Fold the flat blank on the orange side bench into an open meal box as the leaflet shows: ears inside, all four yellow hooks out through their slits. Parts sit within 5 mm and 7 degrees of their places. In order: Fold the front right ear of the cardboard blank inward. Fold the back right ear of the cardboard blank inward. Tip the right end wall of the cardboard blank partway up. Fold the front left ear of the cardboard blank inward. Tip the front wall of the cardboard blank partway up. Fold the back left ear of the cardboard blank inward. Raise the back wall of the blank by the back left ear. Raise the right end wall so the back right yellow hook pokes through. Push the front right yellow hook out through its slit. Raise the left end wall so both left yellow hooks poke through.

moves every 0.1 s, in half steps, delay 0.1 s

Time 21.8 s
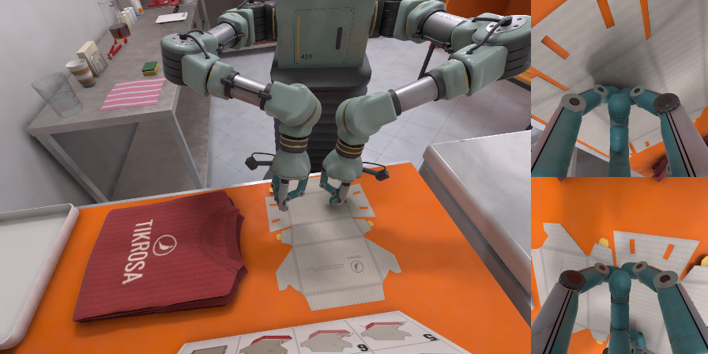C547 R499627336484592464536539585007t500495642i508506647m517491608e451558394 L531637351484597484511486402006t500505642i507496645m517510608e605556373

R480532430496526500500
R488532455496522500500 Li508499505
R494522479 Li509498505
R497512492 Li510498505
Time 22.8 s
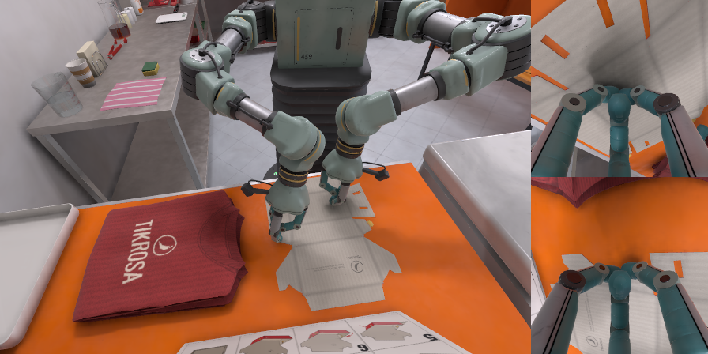C547 R495634324478591465548541577007t500495642i508506647m517491608e458564391 L531637351484597484511486402006t500505642i507496645m517510608e605556373

R498500500
Li512496506
Li513496506
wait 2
R500506500 Li512496506
R500514498
R502518498
R502514498 Li511497506
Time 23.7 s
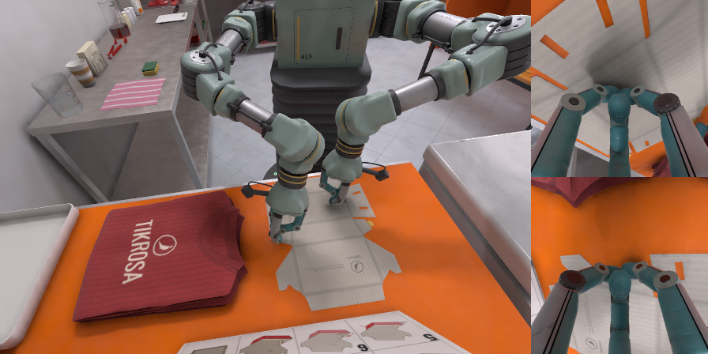C547 R495636324478591465548541577007t500495642i508506647m517491608e458565391 L531637351484597484511486402006t500505642i507496645m517510608e605556373

R506508501
R508502501
R510500501
R510500501i500499499
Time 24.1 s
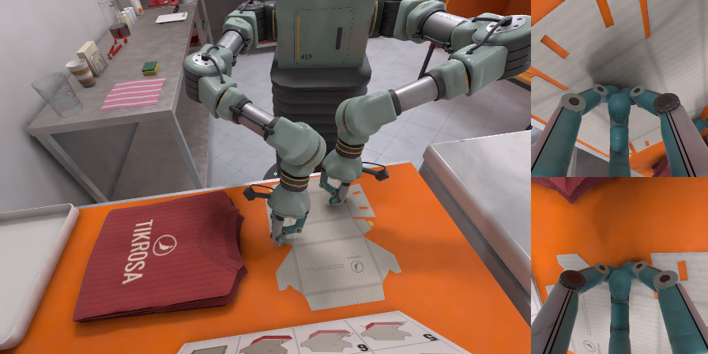C547 R496637323478591465548541577007t500495642i509506647m517491608e459566391 L531637351484597484511486402006t500505642i507496645m517510608e605556373

R510498501i500498499
R508496501 Li511497506
R506490501i497499499
R504484498i495501499 Li510497506
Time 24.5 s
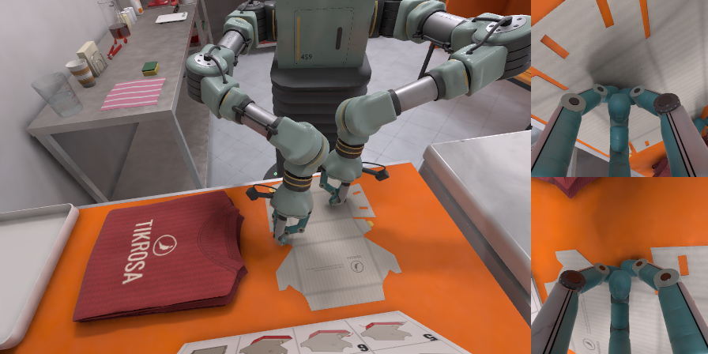C547 R498636324478591465548541577008t500495642i511503647m517491608e460566390 L531637351484597484511486402006t500505642i507496645m517510608e605556373

R506480499i492502498
R510478499i489503497
R514478499i487504496 Li510496506
R516480499i486505495 Li511496506
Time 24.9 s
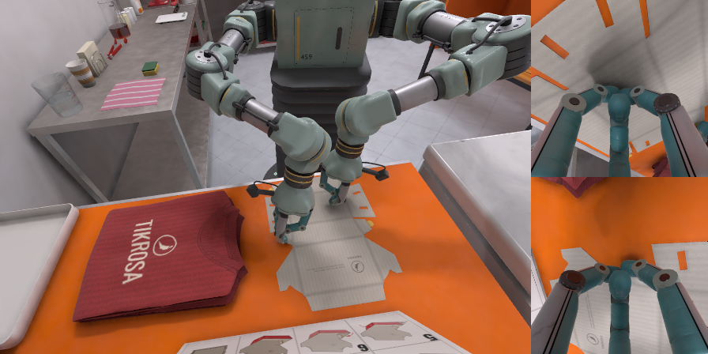C547 R499633323478591465548541577007t500495642i510504647m517491608e461564390 L531637351484597484511486402006t500506642i507496645m517510608e605556373

R510482501i486506495 Li511495506
R500488502i486507494
R484504503i489506495 Li511494506
R472516503i503497501
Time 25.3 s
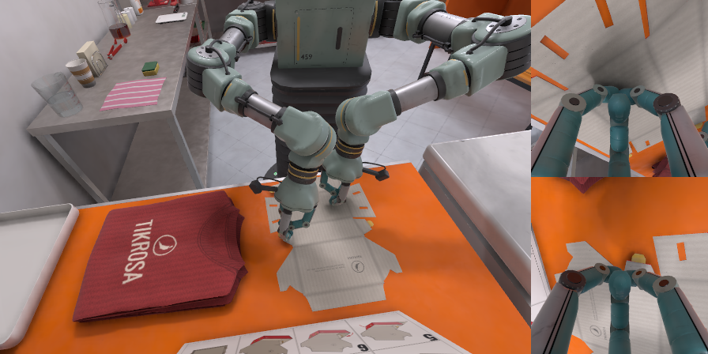C547 R500631323478591465548541577007t500496641i497511642m517491608e461562390 L531637351484597484511486402006t500505642i507496645m517510608e605556373

R472530503i510495504 Li512495506
R482534502i511495504
R498526500 Li513495506
R510512499
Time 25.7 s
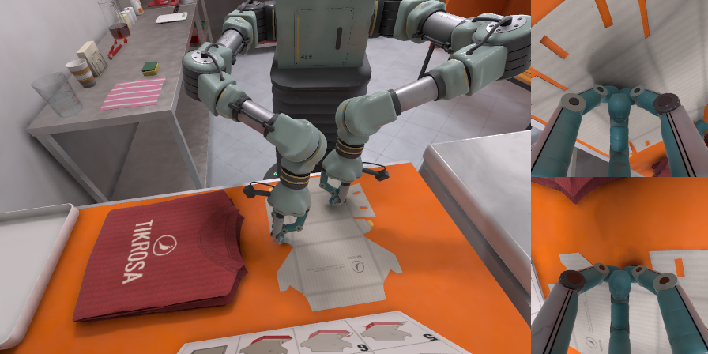C547 R496636323478591465548541577006t500495642i506507646m517491608e459566391 L531637351484597484511486402006t500505642i507496645m517510608e605556373

R514500501 Li512496506
R512492501i501498500
R508486501500500496500i499499500 Li511497506
R506482501499500492500i497500499
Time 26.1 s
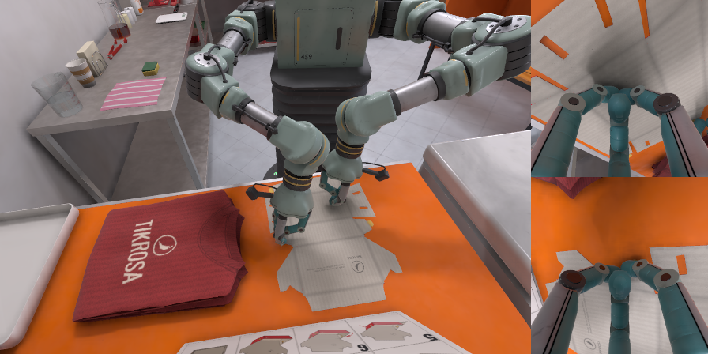C547 R498636323478591465548541577008t500495642i511504647m517491608e460566390 L531637351484597484511486402006t500505642i508496645m517510608e605556373

R504480500499498490500i494501499 Li510497505
R506480501499498488500i490503498
R508482501499498488500i488504497 Li509497505
R512484499499498488500i487505495 Li508497505
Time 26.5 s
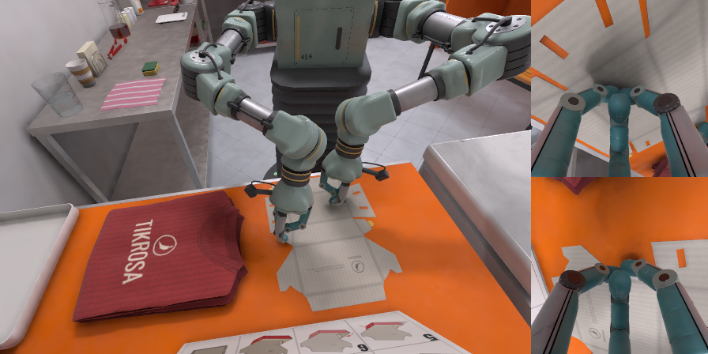C547 R499633323483592465550539577007t500496641i510504648m517491608e458565391 L531637351484597484511486402006t500505642i508496645m517510608e605556373

R514488499499498488500i487506494 Li507497505
R518492500499496488500i488506494 Li506498505
R516494499499498490500i498499498 Li505498505
R516494499499498490500i507495503
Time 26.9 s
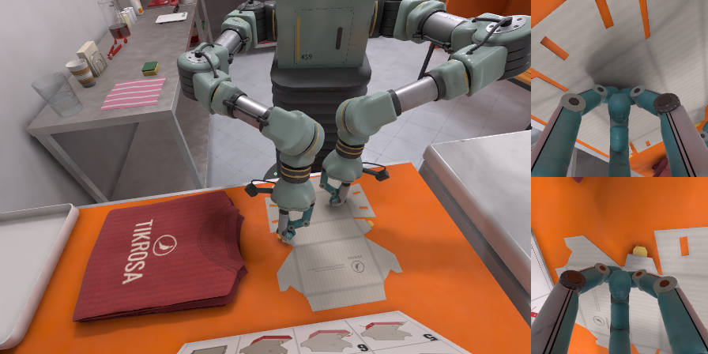C547 R502631323491593464551536578006t500496641i499510643m517491608e456565391 L531637351484597484511486402006t500506642i506496645m517510608e605556373

R516496499i509495504 Li507498505
R516500499i507496503 Li509497505
R516502499i505497501 Li510496506
R514504499 Li511496506
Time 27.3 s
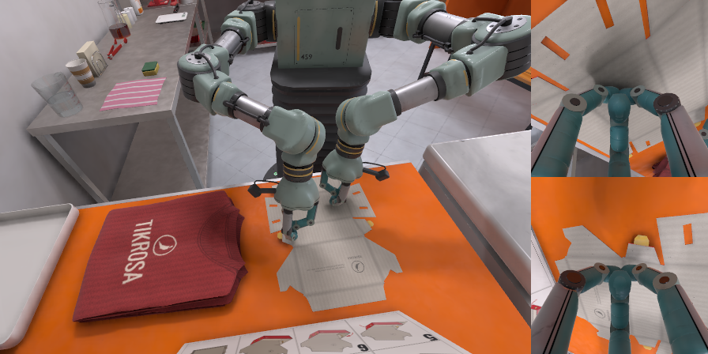C547 R505631323494593464552534578006t500495642i507506647m517491608e457566391 L531637351484597484511486402006t500506642i507496645m517510608e605556373

R512504499 Li512495506
R510506499 Li513495506
R510506499i500499500 Li514495506
R508506499
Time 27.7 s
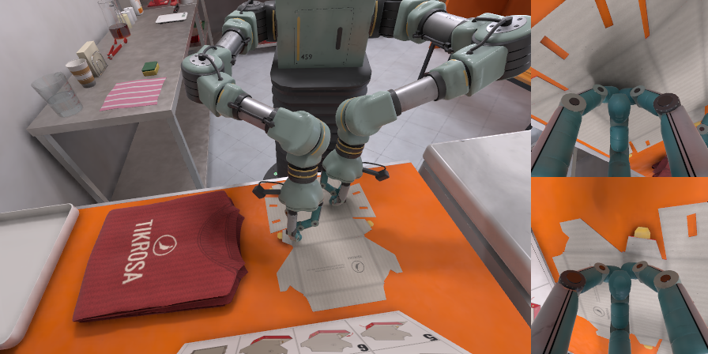C547 R507632323494593464552534578007t500495642i509506647m517491608e458566391 L531637351484597484511486402006t500506642i507496645m517510608e605556373

R506504501
Li513496506
R502492500500500502500 Li512496506
R502482498500500504500 Li511497506
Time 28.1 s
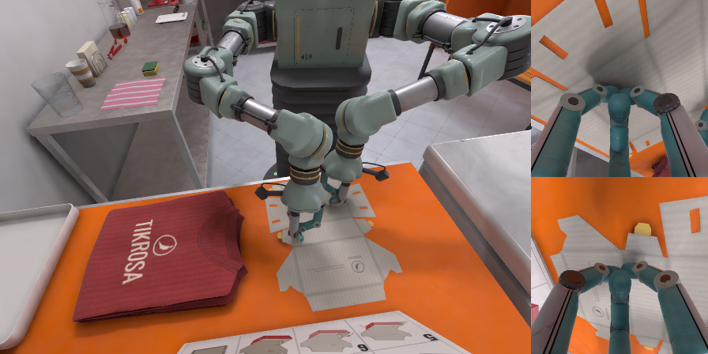C547 R508632323494593464552534578007t500495642i509506647m517491608e459567390 L531637351484597484511486402006t500505642i508496645m517510608e605556373

R499466494499502506500 Li510497505
R492460495501502508500 Li509497505
R482468504507506509500 Li508497505
R468484519511508509500 Li508498505
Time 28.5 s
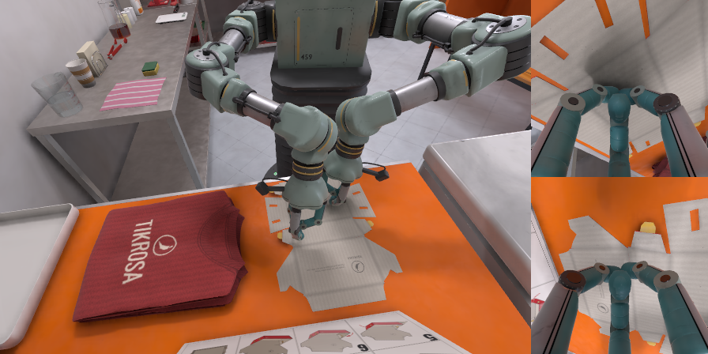C547 R507627322489593464552536578007t500495642i509506647m517491608e461562390 L531637351484597484511486402006t500505642i507496645m517510608e605556373

R448498537515510507500 Li507498505
R431506556517512508500 Li507499505
R420516565519512508500 Li507499505
R422522563517514508500
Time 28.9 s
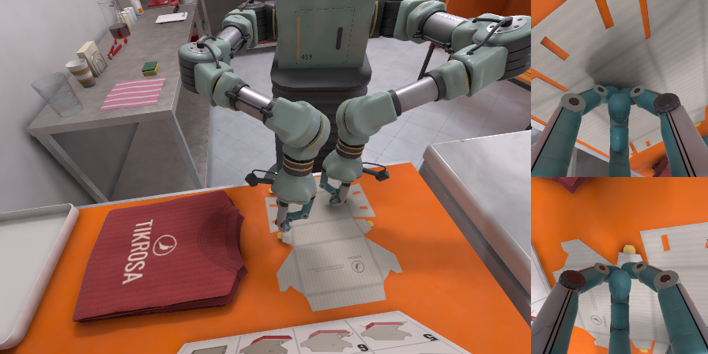C547 R497628330483595474555531577007t500495642i509506647m517491608e455560392 L531637351484597484511486402006t500506642i507496645m517510608e605556373

R439532551517512508500
R459534532513510507500
R480526518510506505500 Li508498505
hold
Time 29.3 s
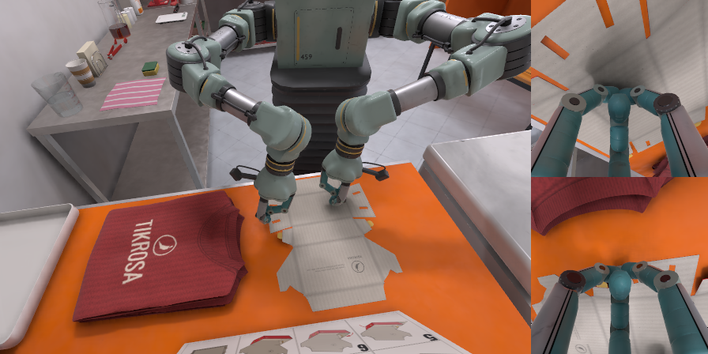C547 R488633337478596483558527576007t500495642i509506647m517491608e451561393 L531637351484597484511486402006t500506642i507496645m517510608e605556373

Li508497505
Li509497505
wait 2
R500494502500492500500
R501488508500484500500
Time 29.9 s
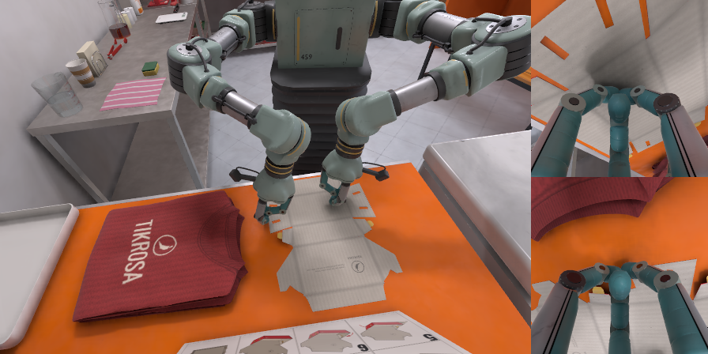C547 R488633337477596483558527577007t500495642i509506647m517491608e451561393 L531637351484597484511486402006t500506642i507496645m517510608e605556373

R504482524498472500500
R508482541498466500500
R513484557498460500500
R516490568498458502500
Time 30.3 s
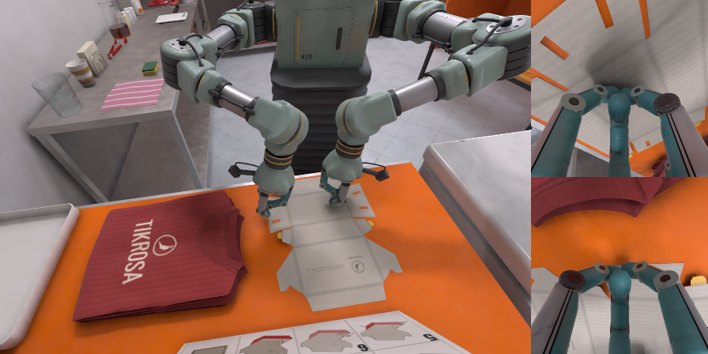C547 R489631341480596479546528584007t500495642i509506647m517491608e448559395 L531637351484597484511486402006t500506642i507496645m517510608e605556373

R517494574496458504500 Li508497505
R517500574496458504500e468482519
R516506568496460504500e474488516
R511510555498462504500
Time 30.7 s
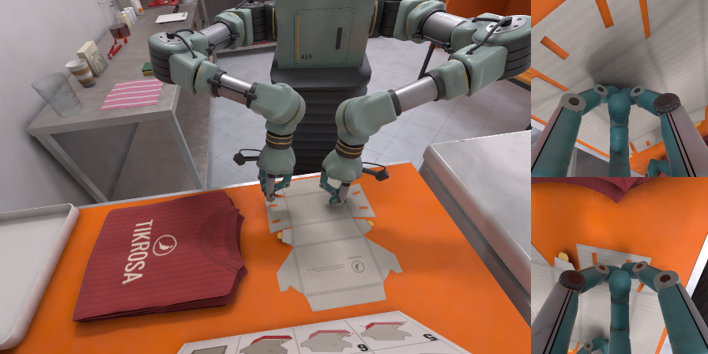C547 R493630354485595472521531593007t500495642i509506647m517491608e440556399 L531637351484597484511486402006t500506642i507496645m517510608e605556373

R508510539498468504500 Li507498505
R504510522498474504500
R503514510498484502500
R500518502 Li507497505
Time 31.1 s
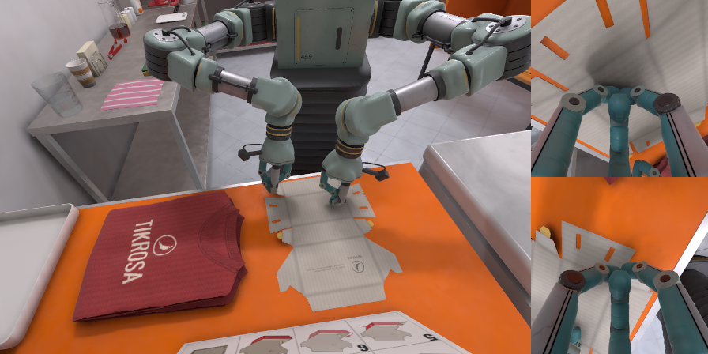C547 R494632359488594468506533594007t500495642i509506647m517491608e438556400 L531637351484597484511486402006t500506642i507496645m517510608e605556373

R500522502
R500520500 Li508497505
R500516500
R502514500
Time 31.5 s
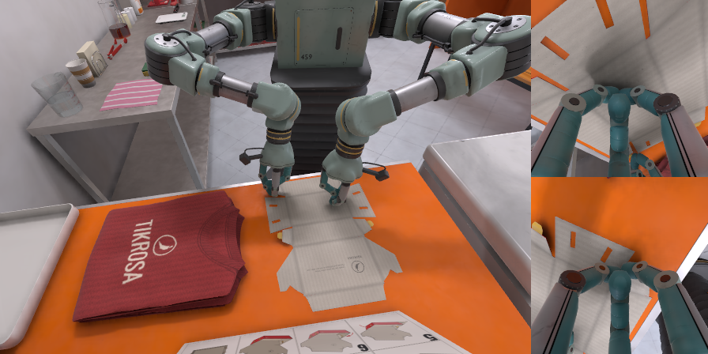C547 R494635359488594468504533594007t500495642i509506647m517491608e438558400 L531637351484597484511486402006t500506642i507496645m517510608e605556373

R504508502 Li509497505
R506504503
R508500505
R510500505
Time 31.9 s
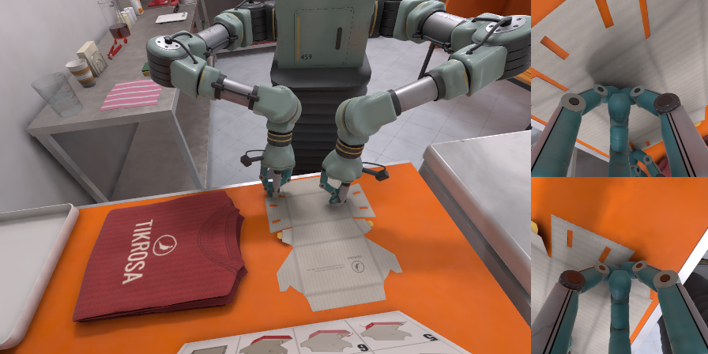C547 R494637359488594468505533594007t500495642i509505647m517491608e439559400 L531637351484597484511486402006t500506642i507496645m517510608e605556373

R510500505i499500500
R508498505i497501499 Li508497505
R506494503i496502499
R504490502i495503499
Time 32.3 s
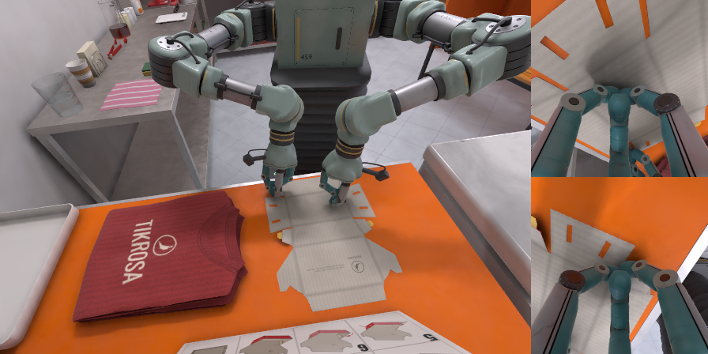C547 R496637360488594468505533594007t500495642i510504647m517491608e440559399 L531637351484597484511486402006t500506642i507496645m517510608e605556373

R504484502498500498500i494503499 Li507497505
R504482504495502493500i493504498
R504482504493504491500i491504497
R507482507493504491500i490504496
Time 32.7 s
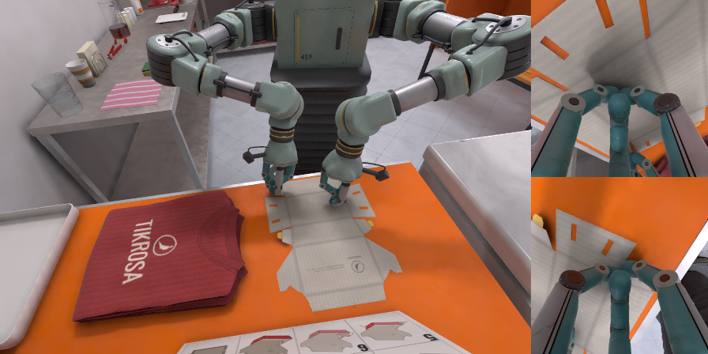C547 R496635360489593466506535594007t500495642i510505647m517491608e439558399 L531637351484597484511486402006t500506642i507496645m517510608e605556373

R511484507493504491500i490504496 Li507498505
R513484507493504491500
Li506498505
Li506497505
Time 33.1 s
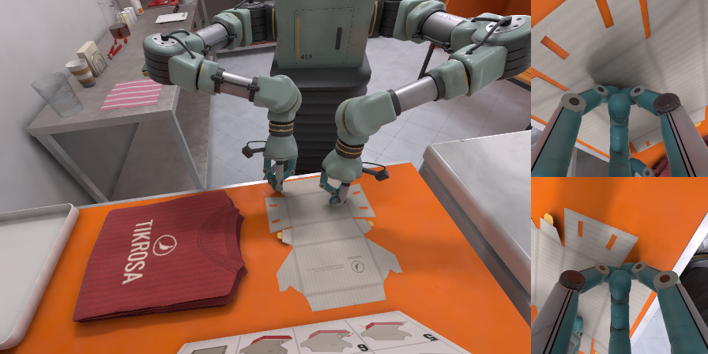C547 R498632361493592462510539592005t500496641i506506646m517491608e437558401 L531637351484597484511486402006t500506642i507496645m517510608e605556373

R502500502i495502498 Li507497505
Ri497501500 Li508496505
Ri500500501 Li509496505
Ri502499502 Li510496506
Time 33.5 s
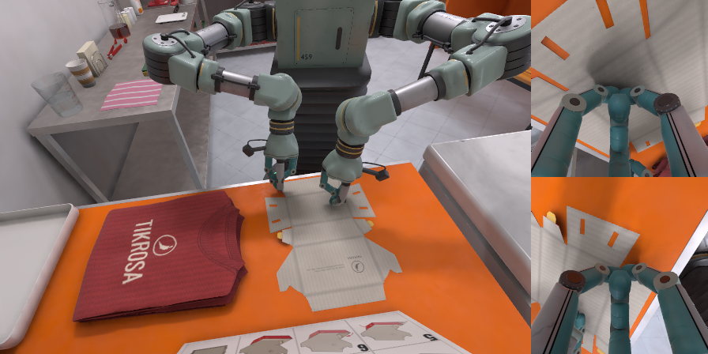C547 R498631361493592461510539592006t500496641i507506646m517491608e437558401 L531637351484597484511486402006t500506642i507496645m517510608e605556373

Ri502498502
R502500502i502499501 Li510496506
R506498503498500498500 L500516502i511496506
R512494505496502496500i498501498
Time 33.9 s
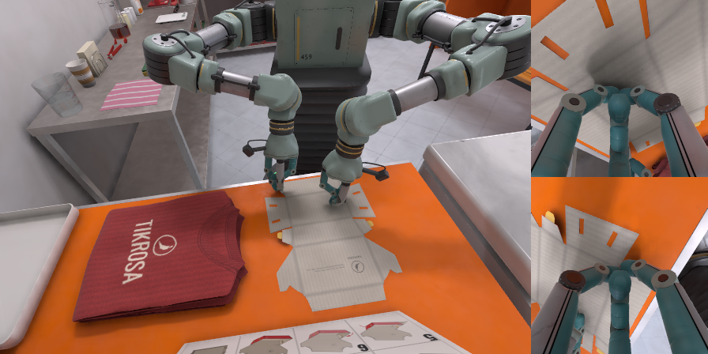C547 R498632361494592462510539592007t500495642i511504648m517491608e437558401 L531637351484597484511486402006t500506642i507496645m517510608e605556373

R515494507495502493500i496502496
R517494508495502493500i495504496 Li511495506
R517498508
R518500506i498501500 Li512495506
